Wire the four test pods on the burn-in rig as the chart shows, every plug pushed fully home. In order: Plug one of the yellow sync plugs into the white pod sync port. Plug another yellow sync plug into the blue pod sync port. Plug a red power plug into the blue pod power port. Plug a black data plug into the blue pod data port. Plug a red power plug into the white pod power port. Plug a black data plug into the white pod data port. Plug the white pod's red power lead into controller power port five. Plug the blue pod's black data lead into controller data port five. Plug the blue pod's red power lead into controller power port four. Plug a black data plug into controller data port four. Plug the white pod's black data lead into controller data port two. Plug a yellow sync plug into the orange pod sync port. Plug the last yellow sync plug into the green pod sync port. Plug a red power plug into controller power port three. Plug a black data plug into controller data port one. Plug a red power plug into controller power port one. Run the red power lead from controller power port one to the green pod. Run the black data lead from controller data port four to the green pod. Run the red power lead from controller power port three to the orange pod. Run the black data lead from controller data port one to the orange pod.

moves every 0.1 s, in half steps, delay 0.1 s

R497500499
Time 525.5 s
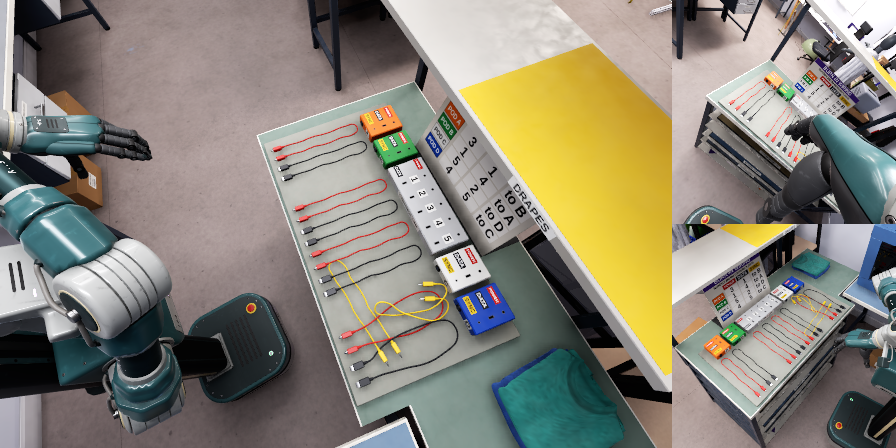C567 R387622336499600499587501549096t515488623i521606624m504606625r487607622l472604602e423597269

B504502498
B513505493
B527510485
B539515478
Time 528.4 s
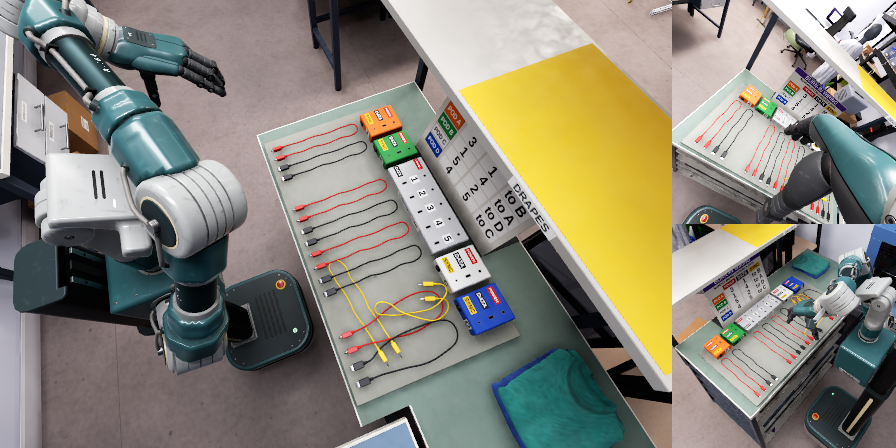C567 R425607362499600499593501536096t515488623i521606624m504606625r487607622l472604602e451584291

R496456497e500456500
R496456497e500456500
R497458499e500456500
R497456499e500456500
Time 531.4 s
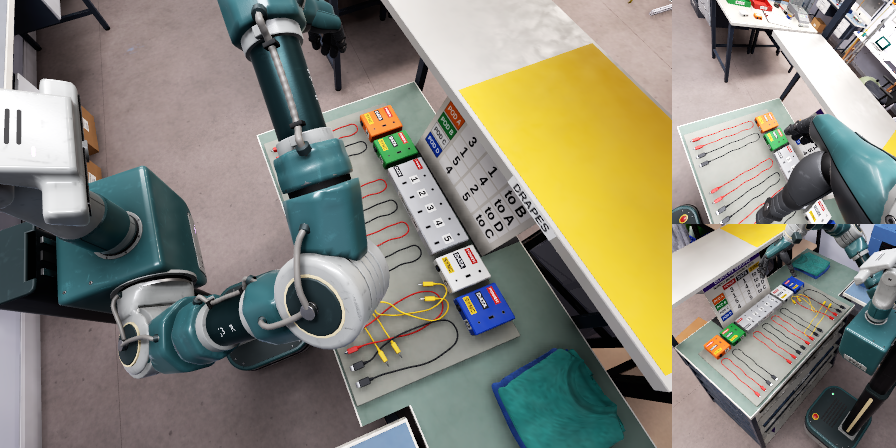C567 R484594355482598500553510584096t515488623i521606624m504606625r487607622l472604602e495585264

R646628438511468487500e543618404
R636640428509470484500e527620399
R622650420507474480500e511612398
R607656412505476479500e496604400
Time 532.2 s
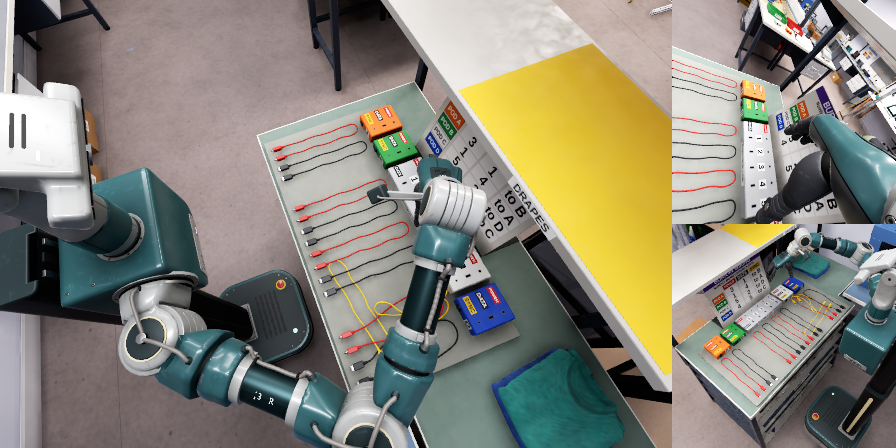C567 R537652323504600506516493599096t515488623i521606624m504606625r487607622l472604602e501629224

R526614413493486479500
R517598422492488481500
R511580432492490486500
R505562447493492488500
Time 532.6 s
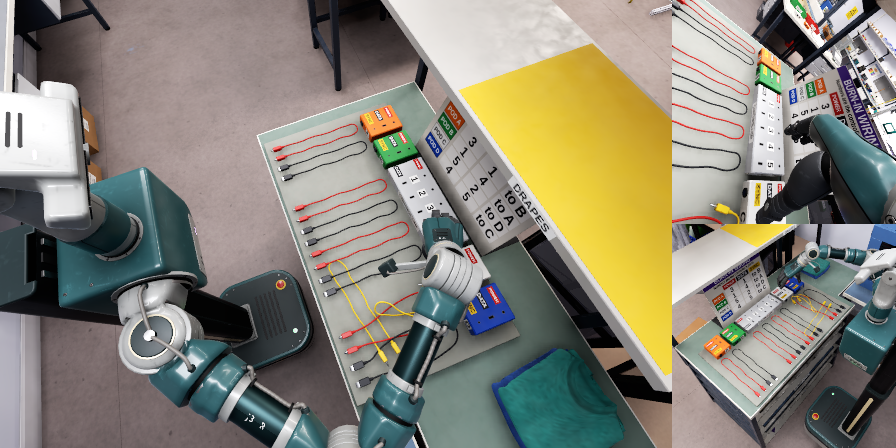C567 R544677304518598503504496600096t515488623i521606624m504606625r487607622l472604602e493639209

R501544461495494491500
R499524478495496496500
R497510490496498497500
hold
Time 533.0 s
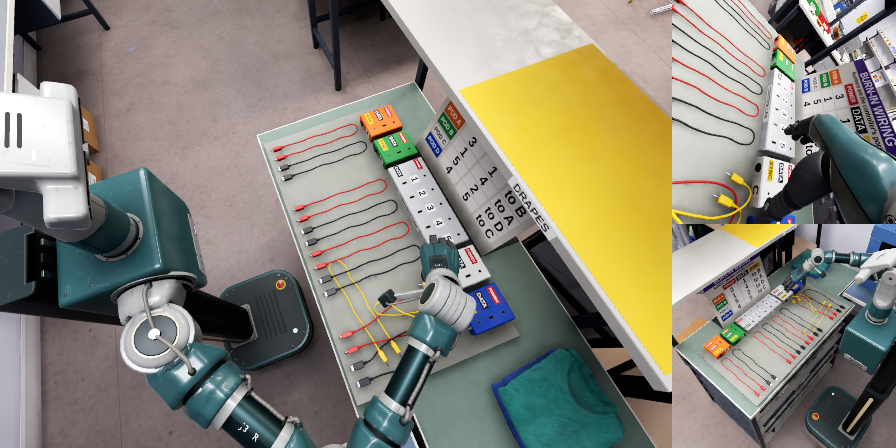C567 R545687295524597501499499600096t515488623i521606624m504606625r487607622l472604602e489642204

R496498502
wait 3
R496498502
R495496503
hold
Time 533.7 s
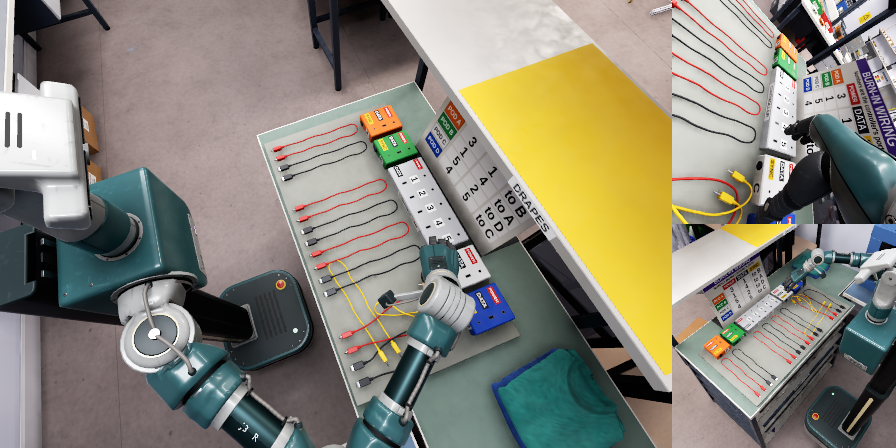C567 R545687294525597500499500600096t515488623i521606624m504606625r487607622l472604602e489642204

hold
hold
hold
Ri498500500m500487500r500495501
Ri496500500m500461491r500472499l501485506
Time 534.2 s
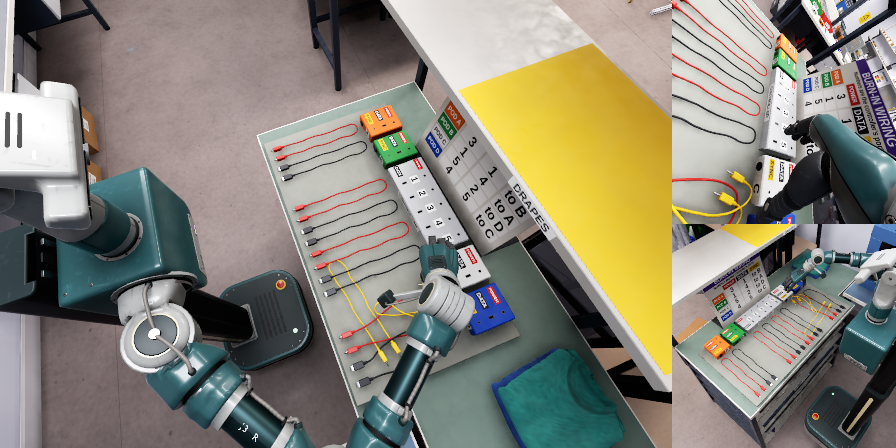C567 R545687295525597500499500600096t515488623i521606624m504606625r487607622l472604602e489641204

Ri495500500m501444468r501441477l505454502
Rm502456454r502443452l507438477
Ri498500500m502480462r504470449l505456453
Rr501494470l502485461
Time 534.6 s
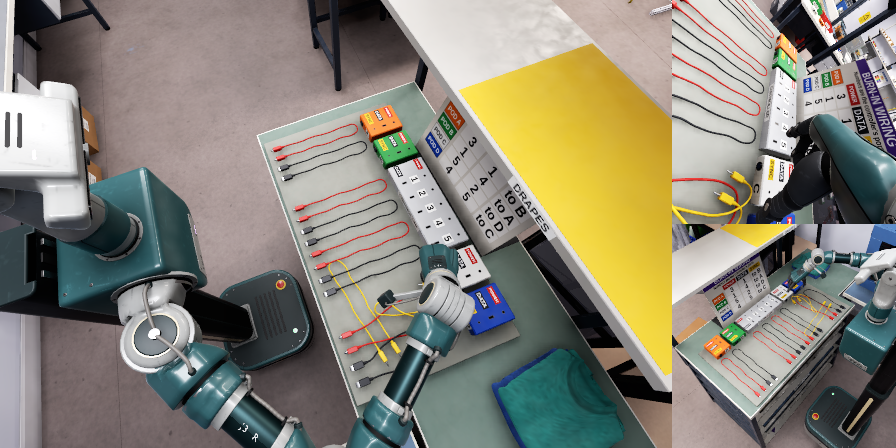C567 R545687295525597500499500600072t515488623i516604624m505545586r490541585l477544591e489641204

Rm500499494l501500480
hold
R496500502t500504501i500496501m500500499r500500499l501500497
R497504499t500510502i500490502
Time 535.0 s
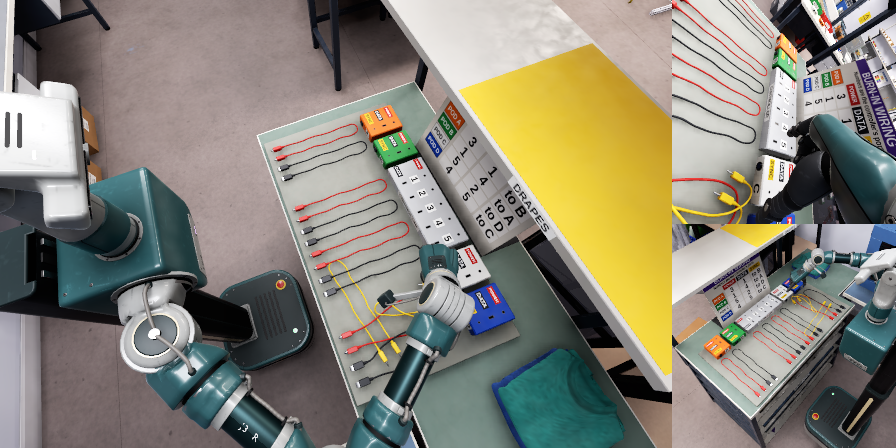C567 R545687295525597500499500600071t515488623i515605624m506543575r490540567l479539561e489641204

R497514499t500512501i500488501
R499530498t500513500i500487500
R502546499502500499500t500510500i500489500
R502562499t500511500i500488500
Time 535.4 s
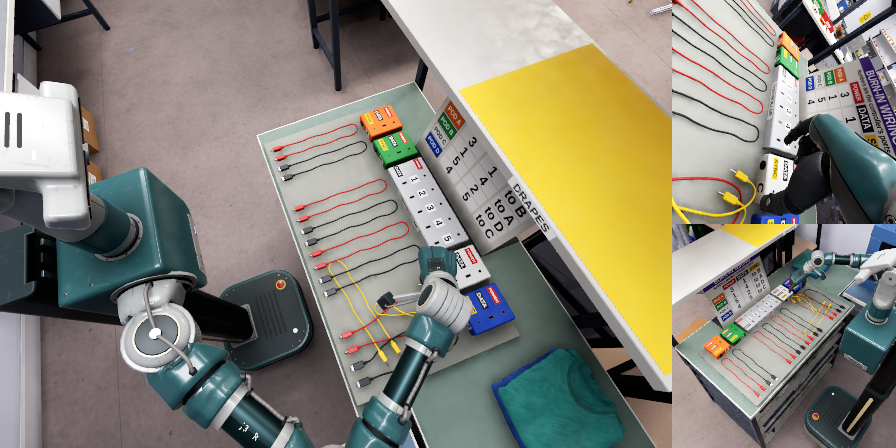C567 R545692294525597500499500600048t515503625i515589625m506544574r490540566l479539560e489643204

R500568500t500512500i500488500
R498562501t500511500i500488500
R498550501t500509500i500488500
R498534501t500509500i500493500e498508501
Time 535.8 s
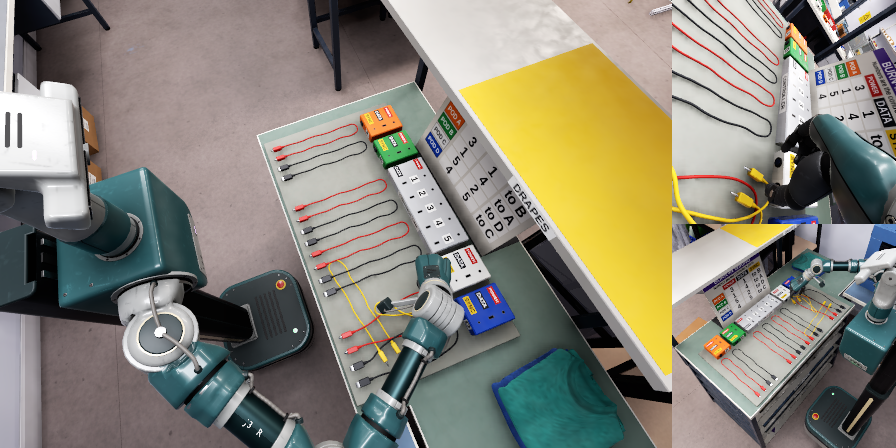C567 R546705294525597501499499600027t515517625i515574626m506544574r490540566l479539560e488647204

R498520501t500509500i500494500e501502502
R496508502t501507498i501490498r500500499
Rt500500499i500499500r500500499
Rt500502500i500498500r501500500
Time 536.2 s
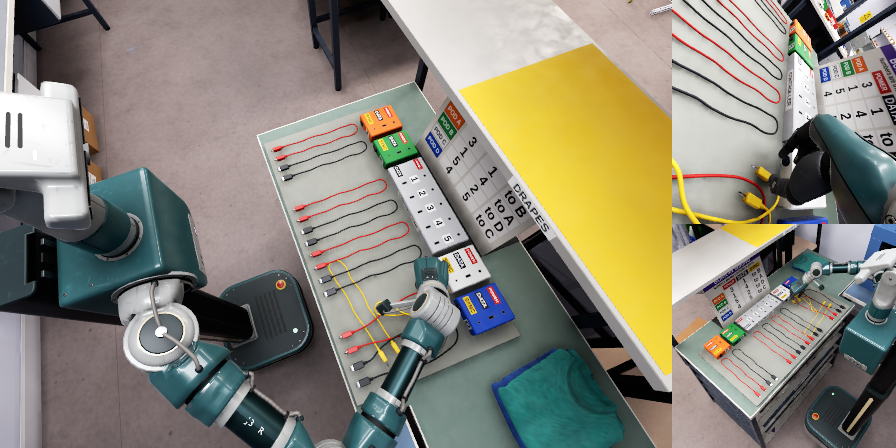C567 R546709294525597501499500600012t516527624i516563625m506544574r490540566l479539560e488649205

Rt501517496i502486495m500500498r500500498l500500498
R498500501t499502500i499501500m500500501r500500501l500500501
R503508501t499497501m500500501l500500501
R505518502r500500501
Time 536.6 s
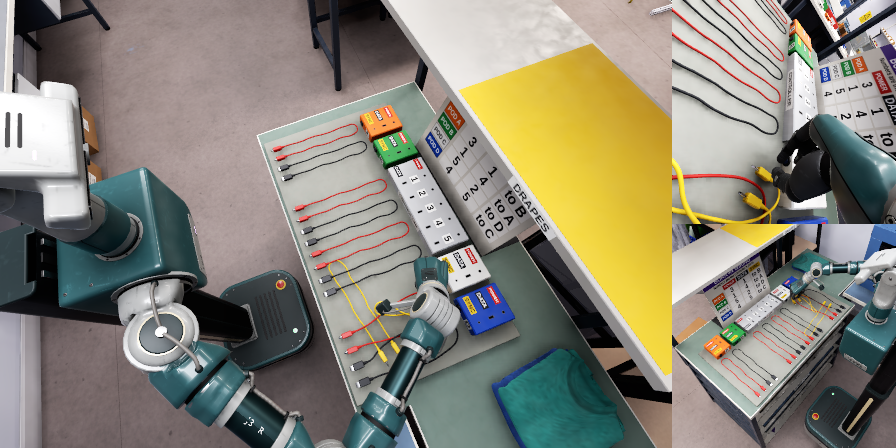C567 R546709294525597501499500600004t515533623i516560624m506544574r490540566l479539559e488649205

R510530501
R512538500
R512538500
R508532502
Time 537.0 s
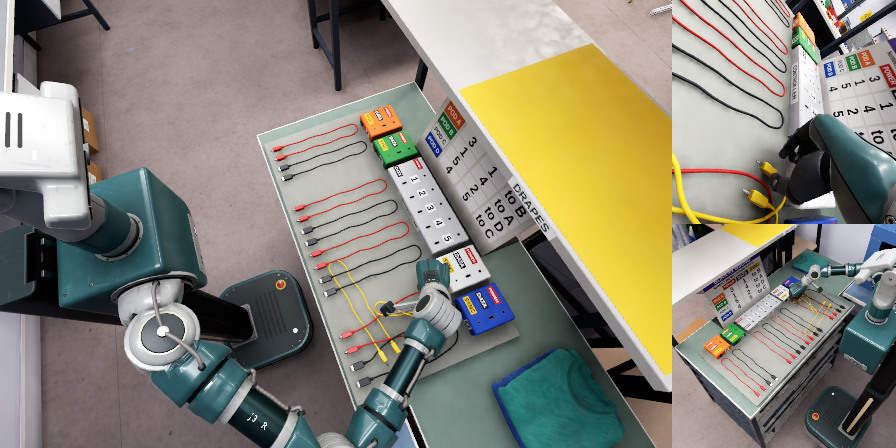C567 R548716294525597501499500600012t515528624i515565625m506544575r490540566l479539560e489651207

R505524502
R502518499
R500512500
R498506501
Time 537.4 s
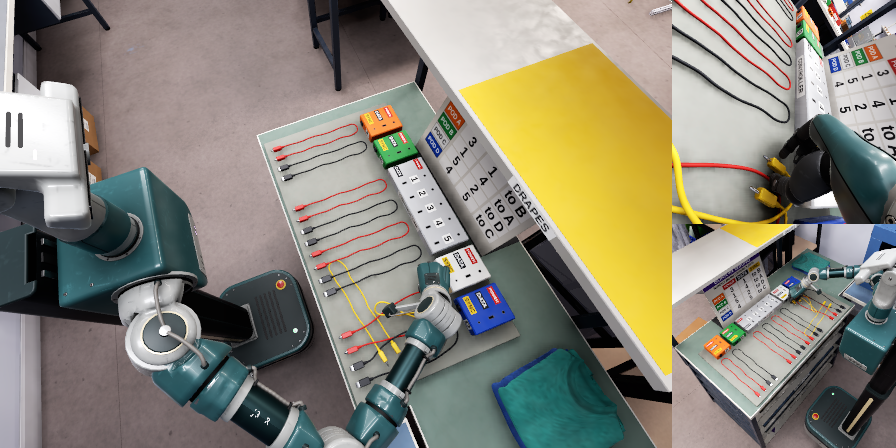C567 R550721294525597501499500600011t515528624i515565625m506544575r490540566l479539560e489654208

R496504502
Rt500502500i500499500
Rt500505500i500496500
hold
Rt500505500i500496500
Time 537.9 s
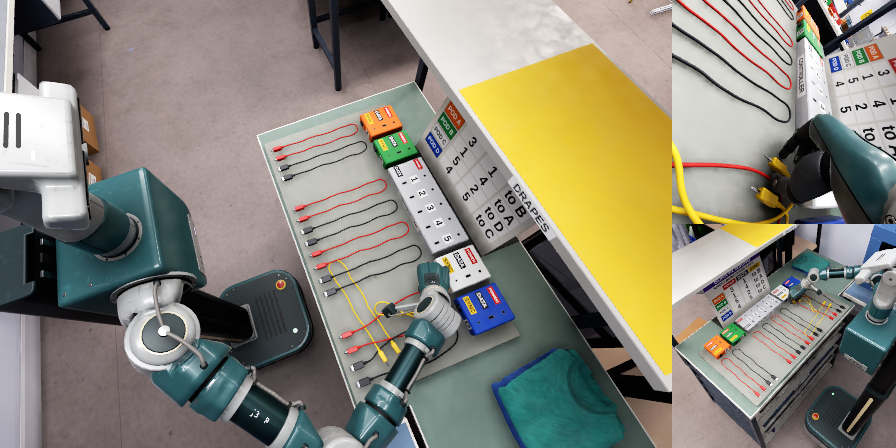C567 R549721293525597500499500600010t514528624i515564625m506544575r490540566l479539560e489654209

Rt501500500i501496500
Ri501496500
R499504503501500502500i501495500
Ri500495500
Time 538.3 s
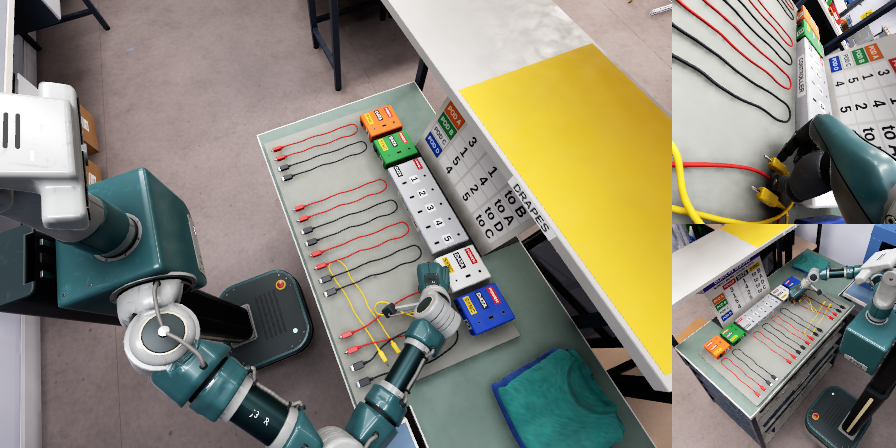C567 R550721293525597500499500600008t515528625i516559625m506544575r490540566l479539560e489654209

Ri500495500
Ri500495500
Ri501495499
Rt500504499i501497499
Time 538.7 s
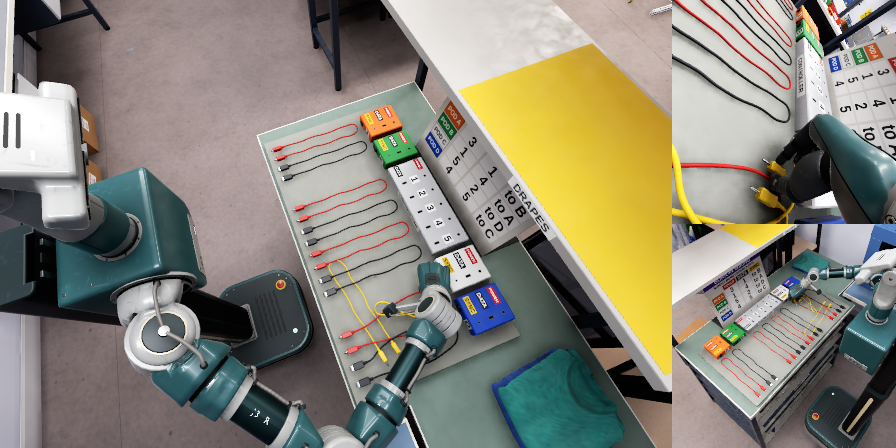C567 R550721294525597501499500600006t515528625i516554626m506544575r490540566l479539560e489654209

Rt500511498i501492497m500500498r500500499l500500499
Rt501516496i502487495m500500497r500500497l501500497
R496504502t502519495i503484494m500500497
Rm500500497r500500497l501501497
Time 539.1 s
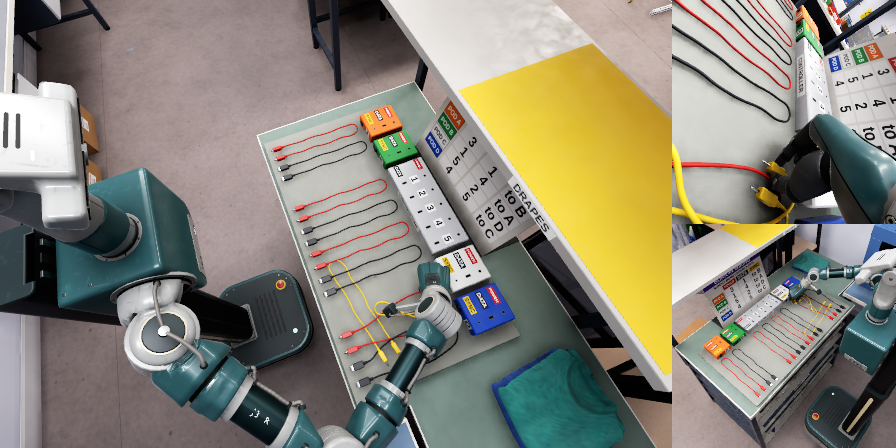C567 R550721293524597501499500600004t515529625i517551625m506544573r490540565l479539559e489654209

Rm500500497r500500497
Rt501519494i498485493m500500497r500500497l500500498
Rm500500497r500500497l500500498
hold
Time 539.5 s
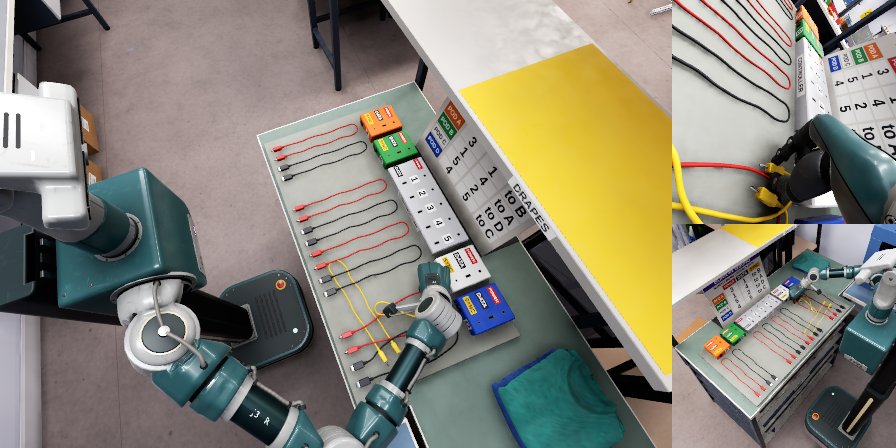C567 R550721293525597501500500600003t515529625i522549625m506544569r490540561l479540555e489654209

R496502502m500500497r500501497l500501498
R495496503500500500500
R488490502500502500500m500500497l500501498
R475484500500508500500t503518495i496486494m500501498r499501499
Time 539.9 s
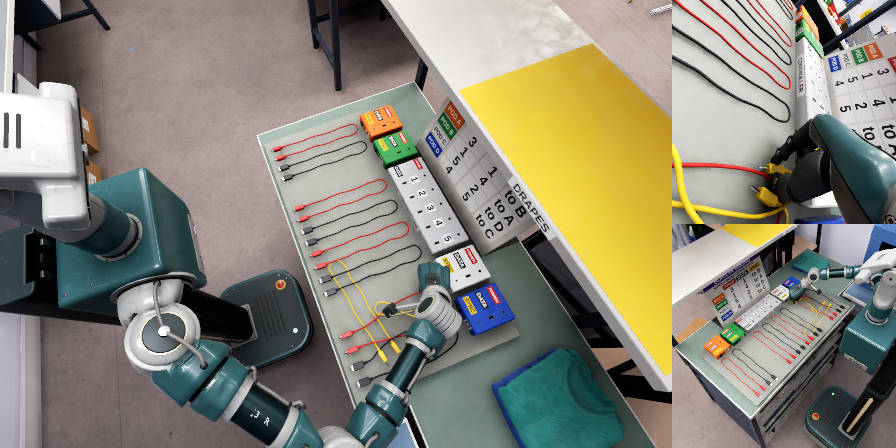C567 R550721294524597500500500600001t513530624i523549625m506544565r490541558l479541553e489654209

R460482497500514500500
R444486494500518500500
R435496494500522500500i494487494m500500499r500501499l500501499
R434506495500524500500
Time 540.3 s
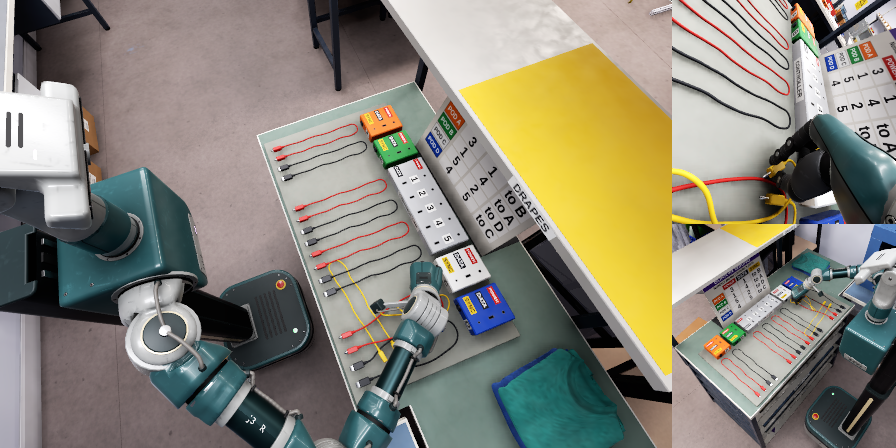C567 R543718293524597498508500600000t510533623i525548625m506545563r490542557l478541552e486652204

R442512498500520500500
R453516498500516500500i498484493r500501499
R470516498500512500500
R484512500
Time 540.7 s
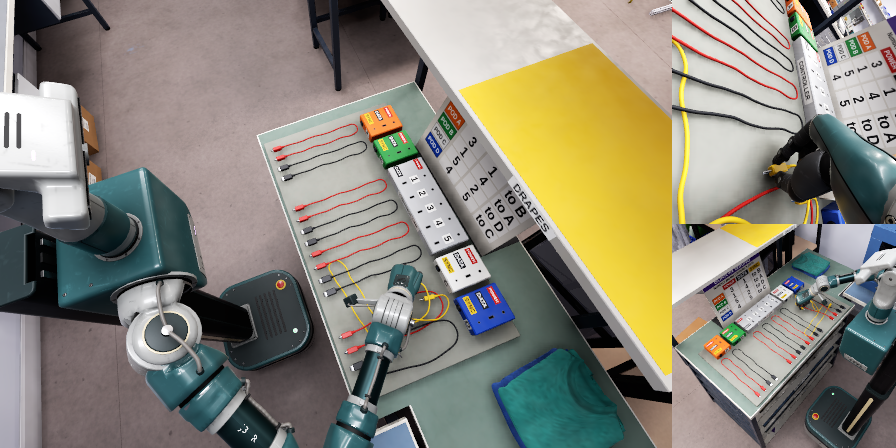C567 R531720292524597495523499597000t509533623i520551626m506545563r490543556l478542551e482652198

R494508501t504508498i501491497
Rt500501500i501499500
Rt501500500i502501500
Rt501500500i501502500
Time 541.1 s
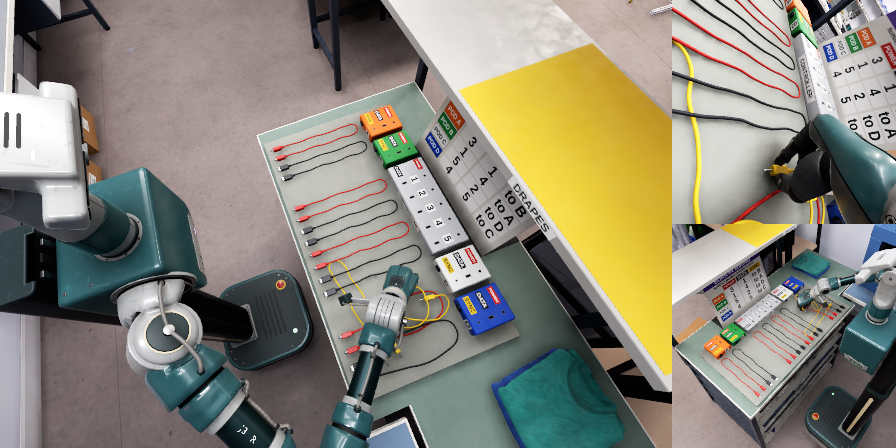C567 R530721291524597494525499597002t508531624i517552626m506545562r490543555l478542551e481652198

Rt502500499i501503500
Rt502499499i501505500
Rt504493500i499517499m500499504r500499502l500498503
Rt507492501i499521498m500499506r500498506l500499503
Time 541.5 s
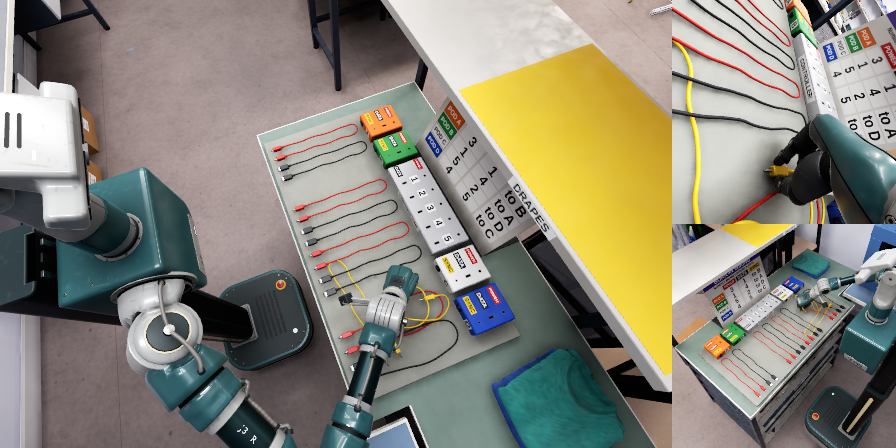C567 R530721291524597495525499597004t508529623i519551626m506545562r490543555l478542551e481653198

Rt507494501i498525497m500500507r500499504l501497504
Rt503500501i497520499m500500506r500497504l501499505
Rt503505501i497504501m500500506r500499506l501499506
Rt503506500i499492502
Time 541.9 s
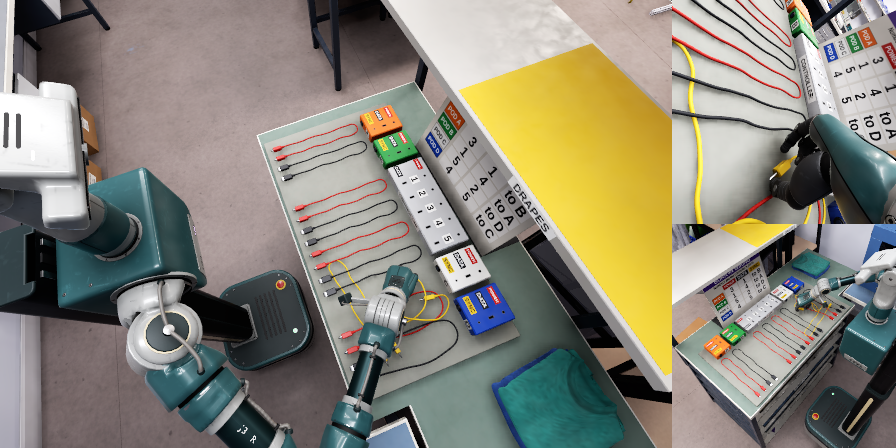C567 R529721291524597494525499597023t512522624i516576623m506544570r490541561l479539556e481653198

Ri500490502l500500502
Rt503506499i500499500
Rt503512498i500497499m500500499r500500499l500500499
R496502502t503518496i501491497m500500497r500500497l501500497e502492499
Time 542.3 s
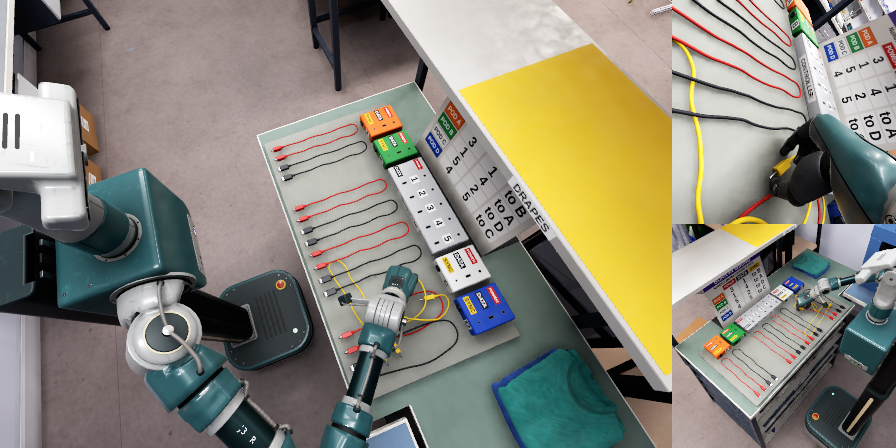C567 R529721291524597494525500597018t512524625i515570625m506544574r490540566l479539560e481653198

R495494503t504520495i502488497
R493482504m500500497r500500497l501500497
R490468503501500502500t501503500i500499500m500500497r500500497
R492462502501500506500t500493503i499506502m500500497r500500497l500500498
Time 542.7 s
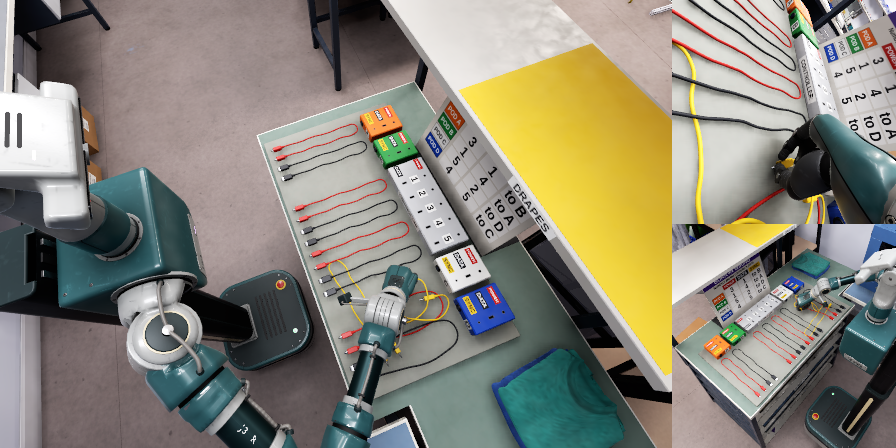C567 R529720292524597494525500597000t516542620i517560622m507544571r490540563l479539557e481651198

R498460501502500512500t500494502i499504502m500500497r500500497l500500498
R508466498505500522500t499487503i498504502m500499504r500501504l500500503
R508480498506500519500m500499504l500501504
R504494500i499501501
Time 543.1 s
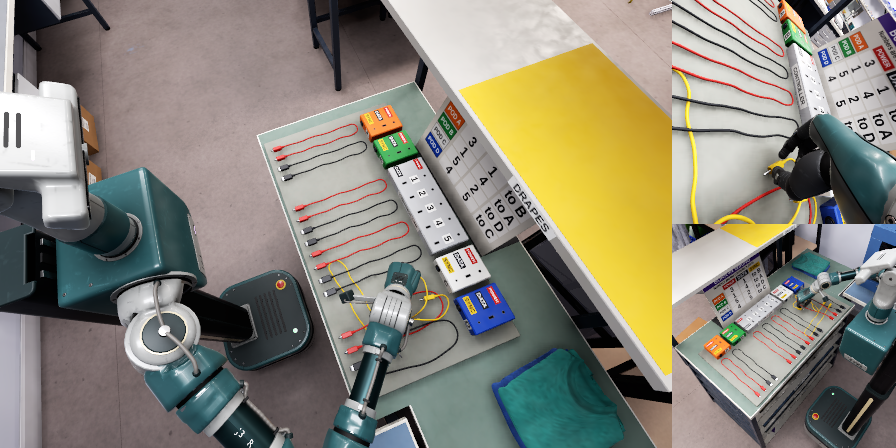C567 R529713291515599496525500597004t515535623i516565624m507543569r490540561l479539555e482648197

Rt500498500m500500502r500500502l500500502
hold
Rt500501500i500499500
R501500502499496507500m499501501r500500501
R504500503499490514500
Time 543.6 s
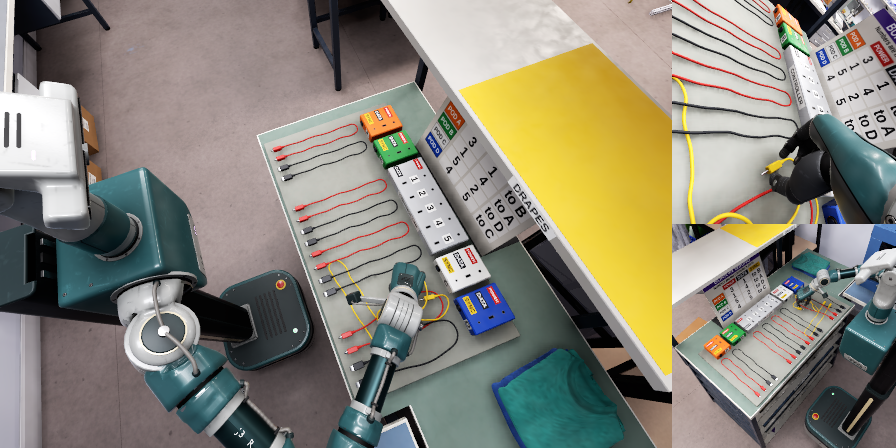C567 R529712291511599498525499597011t515528624i515566626m507542573r490540565l479539560e482648198

R512500505500480525500i500499500m500501501
R515502506500474534500t500499500
R517502507500470541500
R516504509498468542500i500501500
